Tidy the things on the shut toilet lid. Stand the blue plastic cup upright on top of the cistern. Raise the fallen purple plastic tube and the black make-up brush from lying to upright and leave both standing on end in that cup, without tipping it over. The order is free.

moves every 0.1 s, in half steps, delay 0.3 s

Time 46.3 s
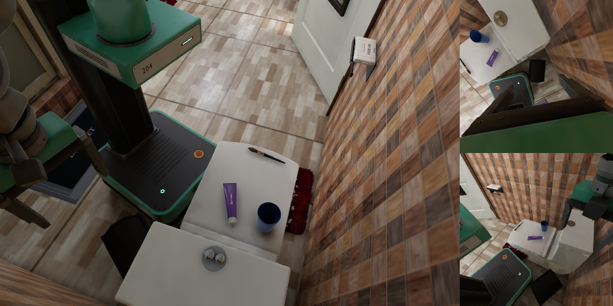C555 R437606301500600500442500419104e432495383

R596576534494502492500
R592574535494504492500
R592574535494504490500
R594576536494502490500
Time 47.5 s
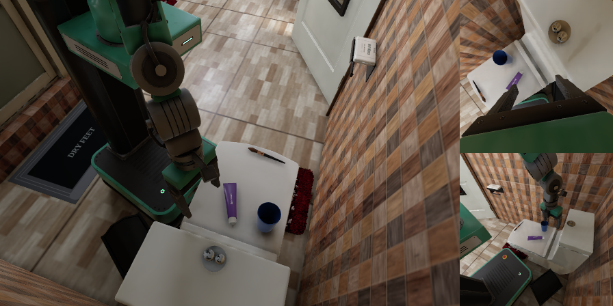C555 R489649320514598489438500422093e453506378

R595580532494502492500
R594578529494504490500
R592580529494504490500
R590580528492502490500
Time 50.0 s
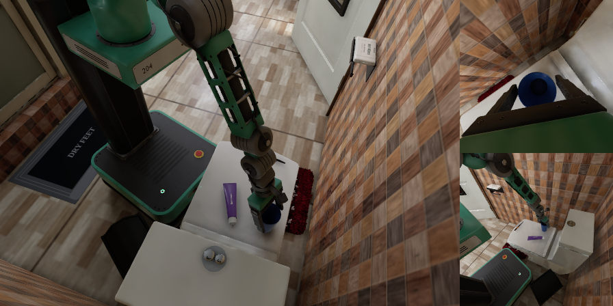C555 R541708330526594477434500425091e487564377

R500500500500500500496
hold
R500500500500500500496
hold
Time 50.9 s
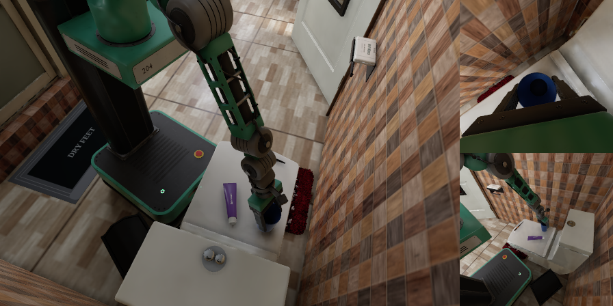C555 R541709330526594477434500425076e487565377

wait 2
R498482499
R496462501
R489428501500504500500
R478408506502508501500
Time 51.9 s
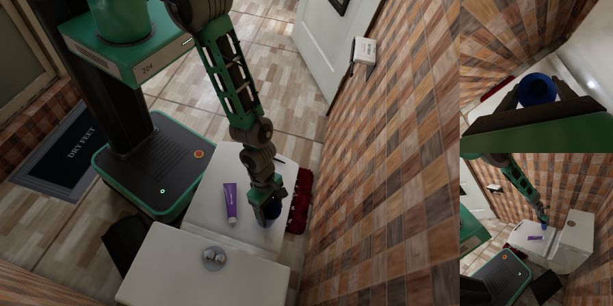C555 R539697330526594476432500426075e486552377

R442388491501518502500
R438390485501518502500
R433396478500516500500
R429400471500518500500
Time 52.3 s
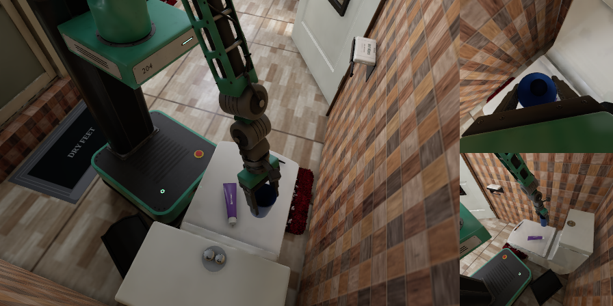C555 R530675331524594474425500433075e480530380

R425404461502518501500
R423410454501518502500
R420416443501516502500
R420424437499516502500
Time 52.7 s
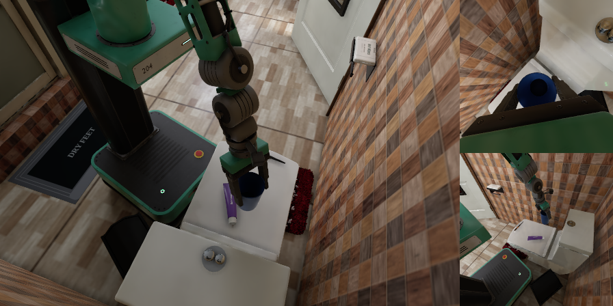C555 R518655327521594472418500442075e470513384

R418434428500518500500
R417444422500518500500
R418454412500518500500
R421466410499516502500
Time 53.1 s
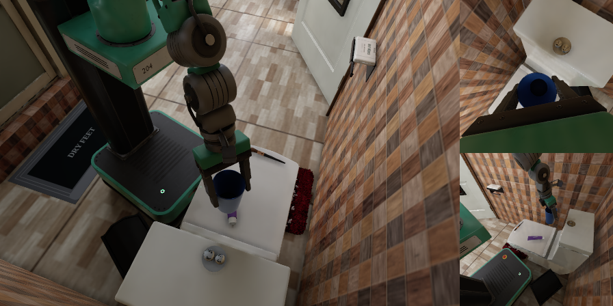C555 R503638317517594470413500451075e458503387

R423480403499518502500
R427492402499516502500
R436508408500514500500
R447518419498512499500
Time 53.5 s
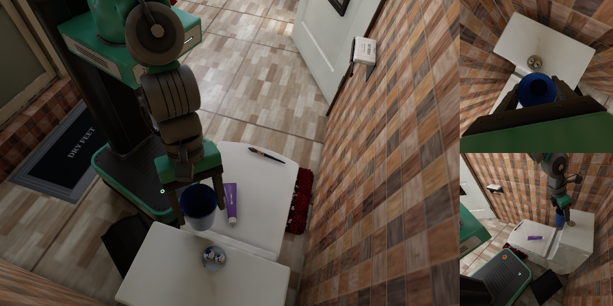C555 R487629301513594469408500462075e450501384

R466524443498508499500
R482524468
R493516486
R497508495
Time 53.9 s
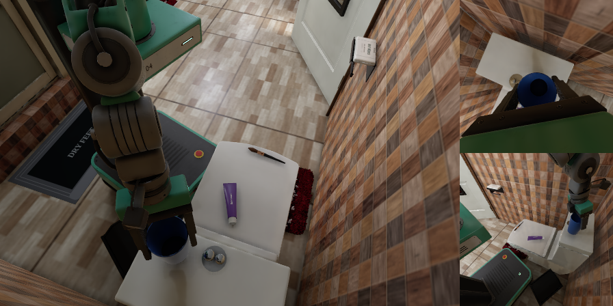C555 R474630283510594468404500471075e446507374

hold
R500500500
hold
hold
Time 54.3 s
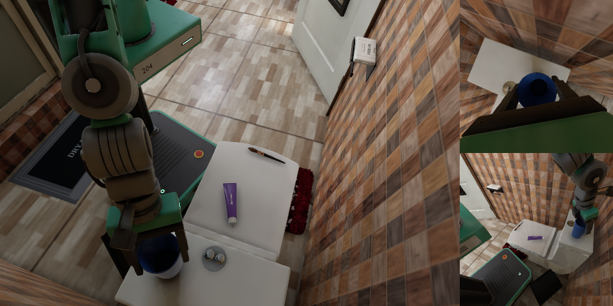C555 R472633279510594467404500472075e446510371

R500502500
R500506500
R500510500
R500510500
R499510502
R499510502
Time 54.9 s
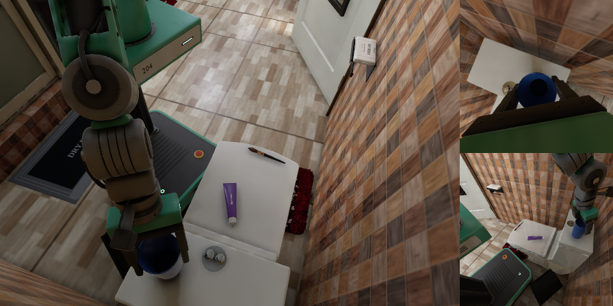C555 R472634279510594467404500472075e446511370

R500512500
R500512500
R500500500
hold
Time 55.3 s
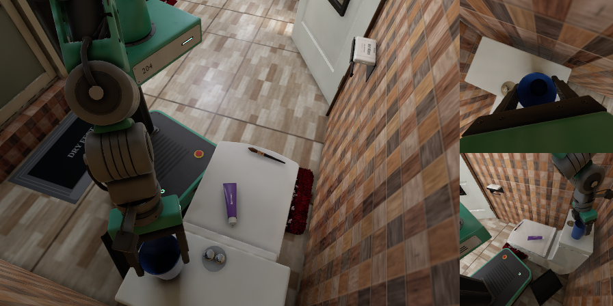C555 R472636279510594467404500472076e446512370

hold
hold
hold
hold
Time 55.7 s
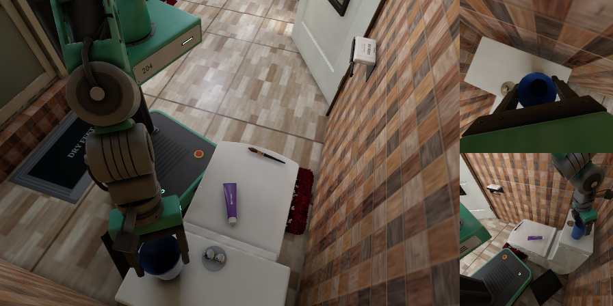C555 R472636279510594467404500472075e446512370

R500500500500500500518
hold
hold
hold
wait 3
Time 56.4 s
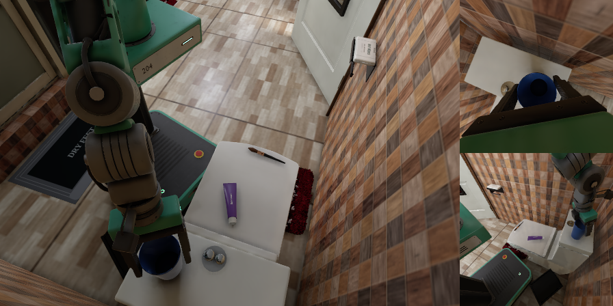C555 R472636279510594467404500472087e446512370

hold
R499480510
R497456520
R497428541500502500500
R502422563
R514442587502504501500
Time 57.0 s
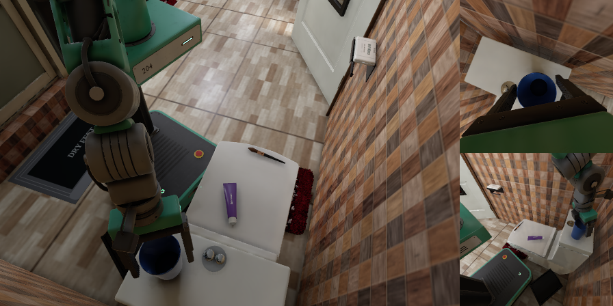C555 R472635279510594467404500472093e446511370

R524476602502504501496
R532520604502506501500
R536550599502506501500
R539572593502506501500
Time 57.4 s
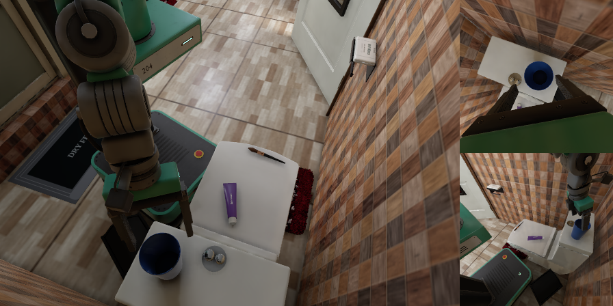C555 R472622290509594466404500474093e444500382

R538580583502506501500
R537586576500506500496
R537590572500506500500
R537592570500506500496
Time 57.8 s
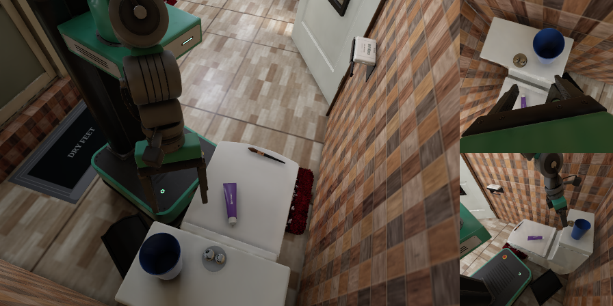C555 R479629309508594467403500478089e448497390

R536592566
R537594564501504498496
R537596562501506498500
R535598563501506498496
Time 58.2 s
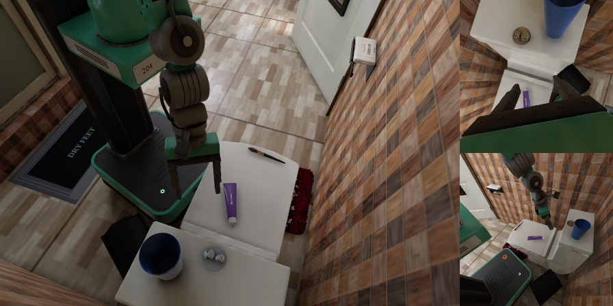C555 R486646323506594467402499482081e457503388

R536598559500506500500
R534600559500506500496
R534600557501506498500
R535600555501506498496
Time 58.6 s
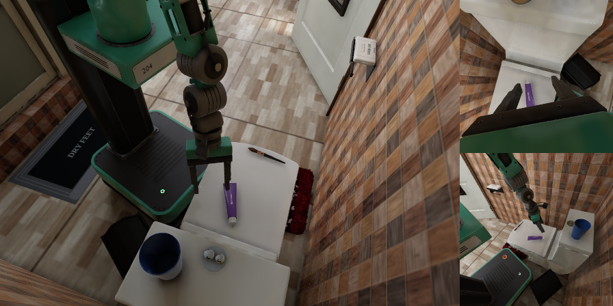C555 R493665335505594467401500486073e469514386

R533600554
R533602554500504500496
R530600550501506498500
R527596547
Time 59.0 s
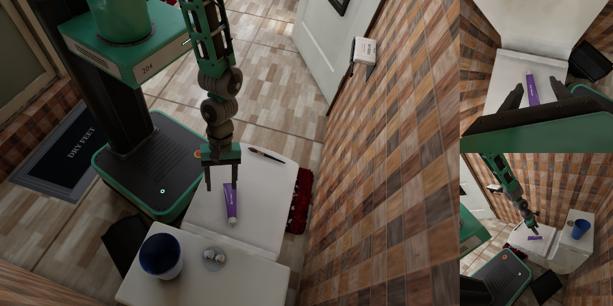C555 R500684346503594467400500490065e482530387

R521584537501504498500
R516562525
R509540513
R505520505500500500497
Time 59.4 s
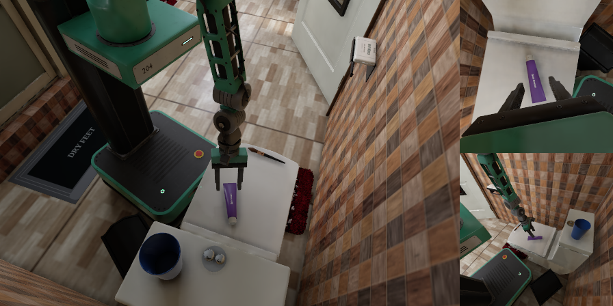C555 R506704356502594467400500494061e491549392

R501510502
hold
hold
R500500500
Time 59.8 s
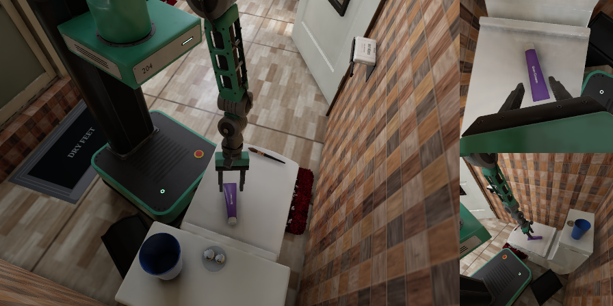C555 R507713360501594467400500495061e494558395

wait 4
R500516500
R498532499500498500500
R498544501
R498542501501498498495
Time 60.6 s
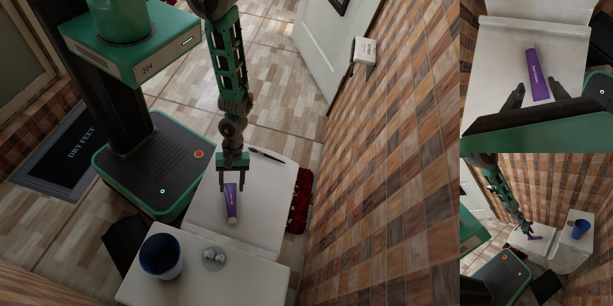C555 R508713360501594467400500495058e494559395

R499536502
R498526499
R502512499500500500495
R500504500500500500496
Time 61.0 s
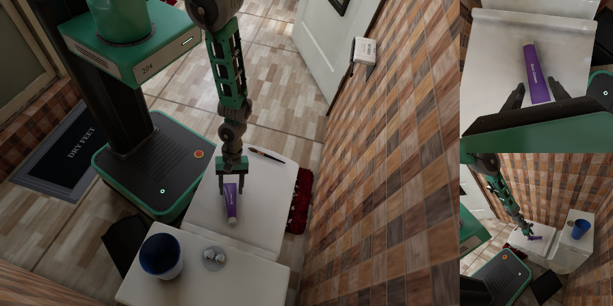C555 R508720360502594467400500494058e494565395

hold
R498500501500500500495
hold
R500500500500500500495
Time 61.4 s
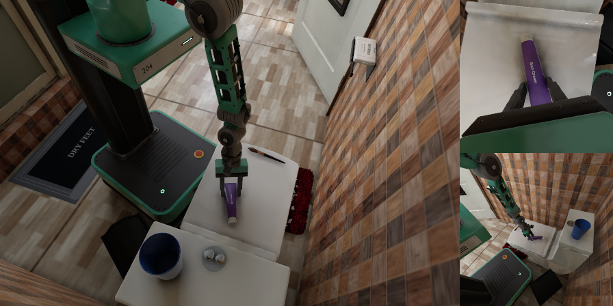C555 R508724360502595467400500494049e493569395

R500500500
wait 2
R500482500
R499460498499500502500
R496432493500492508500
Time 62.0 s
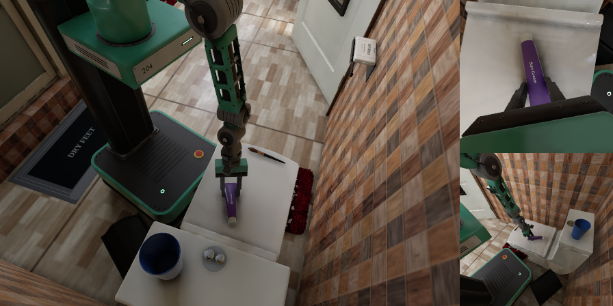C555 R507724360502595467400500494045e493569395

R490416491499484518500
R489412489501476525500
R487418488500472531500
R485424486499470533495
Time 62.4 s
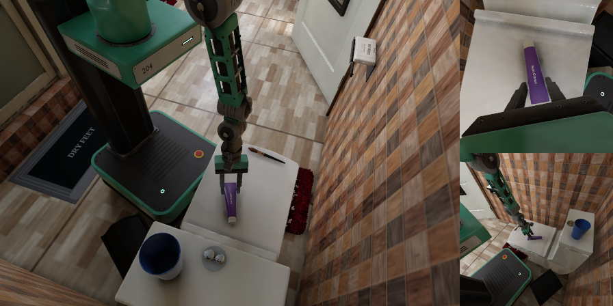C555 R507715359501595467400497491046e494562394

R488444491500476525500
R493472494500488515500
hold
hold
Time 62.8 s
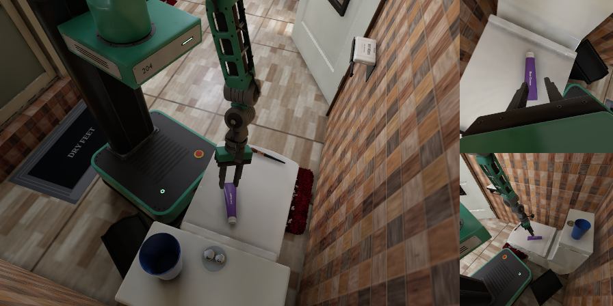C555 R504699357489593466406479472041e494548396

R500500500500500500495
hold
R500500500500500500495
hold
